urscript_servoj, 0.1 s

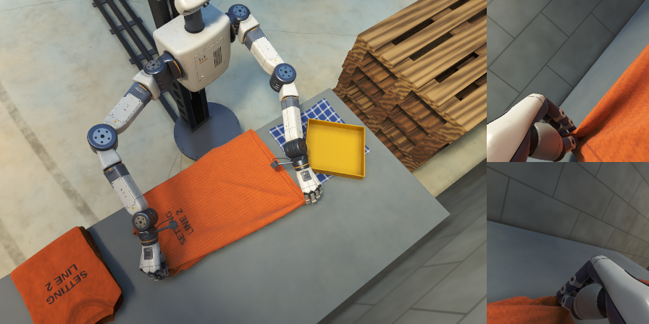R joints 101 75 -123 68 35 -22 93, 635 -701 839, 49 -9 -87, 60 -69 41, 0, tips 15 44 124, 24 49 125, 4 51 128, -13 47 122, -27 49 110. L joints 80 -6 -88 34 35 -23 39, 823 -108 838, 52 -9 -85, -72 48 -50, 0, tips 15 -39 125, 21 -54 126, 4 -52 126, -13 -47 121, -28 -49 110. Torso joints 553. Base. Camera 866 -556 2006, -28 30 -91, 70 71 2
servoj([1.7638, 1.3162, -2.1409, 1.1843, 0.6186, -0.3850, 1.6315]) # right
rq_move(255) # right
set_thumb([0.015, 0.044, 0.124]) # right
set_index([0.024, 0.049, 0.125]) # right
set_middle([0.004, 0.051, 0.128]) # right
set_ring([-0.013, 0.047, 0.122]) # right
set_little([-0.027, 0.049, 0.110]) # right
servoj([1.3914, -0.1130, -1.5338, 0.5982, 0.6196, -0.4083, 0.6862]) # left
rq_move(255) # left
set_thumb([0.015, -0.039, 0.125]) # left
set_index([0.021, -0.054, 0.126]) # left
set_middle([0.004, -0.052, 0.126]) # left
set_ring([-0.013, -0.047, 0.121]) # left
set_little([-0.028, -0.049, 0.110]) # left
set_torso([0.553])
set_base([0.000, 0.000, 0.0000])

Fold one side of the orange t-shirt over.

servoj([1.7560, 1.3104, -2.1394, 1.1748, 0.6122, -0.3797, 1.6404]) # right
set_thumb([0.017, 0.060, 0.118]) # right
set_index([0.020, 0.038, 0.121]) # right
set_middle([0.005, 0.041, 0.123]) # right
servoj([1.3896, -0.1234, -1.5344, 0.5743, 0.6256, -0.3960, 0.6767]) # left
set_thumb([0.017, -0.058, 0.117]) # left
set_index([0.020, -0.043, 0.122]) # left
set_middle([0.004, -0.047, 0.122]) # left
set_little([-0.028, -0.050, 0.110]) # left
